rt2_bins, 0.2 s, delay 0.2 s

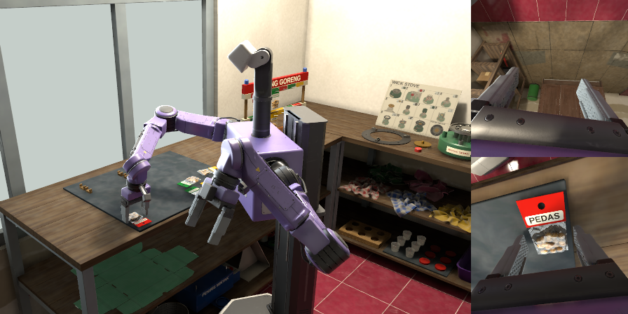R 489 -115 792, 8 -16 -98, 87 50 -1, 74. L 356 445 1031, 47 17 -87, -34 94 0, 94. Base. Camera 561 1407 1621, -27 -89 -37, -96 28 1

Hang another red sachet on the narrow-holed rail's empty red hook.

0 128 128 127 128 128 130 125 128 128 128 128 128 128 0 128 128 128
